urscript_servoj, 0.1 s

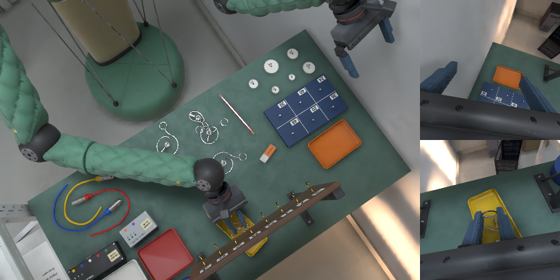R joints 32 20 -43 93 -4 -68 -129, 919 -105 69, 79 -8 -61, -10 -100 1, 24. L joints 24 10 8 123 3 -99 -3, 782 387 333, 74 15 -66, 11 -99 -11, 110. Torso joints 839. Camera 818 -138 1142, -14 12 -98, 62 78 1
servoj([0.5604, 0.3529, -0.7513, 1.6232, -0.0679, -1.1796, -2.2448]) # right
rq_move(199) # right
servoj([0.4265, 0.1704, 0.1312, 2.1497, 0.0561, -1.7304, -0.0541]) # left
rq_move(0) # left
set_torso([0.839])

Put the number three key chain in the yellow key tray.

servoj([0.5457, 0.3465, -0.7606, 1.5819, -0.0848, -1.1369, -2.2217]) # right
rq_move(213) # right
